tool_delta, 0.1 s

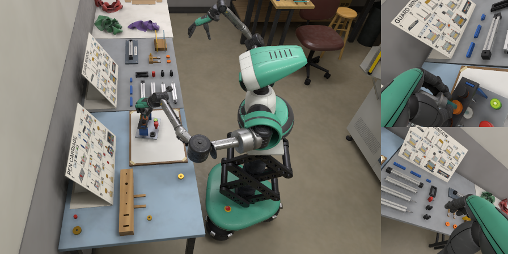R 115 958 1620, 0 100 -1, -99 0 11, 96, tips 15 -12 123, 21 106 124, 4 106 125, -13 107 122, -28 104 102. L -169 1161 1164, -5 100 4, 82 6 -57, 7, tips 16 -37 123, 23 -58 124, 6 -59 124, -10 -43 56, -22 -42 51. Base. Camera 1286, 5 73 68, 100 -6 0

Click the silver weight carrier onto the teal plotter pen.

R500500500 L500500501500500500495t500497499i500502500m500502499r500501500l501500500 B500500500
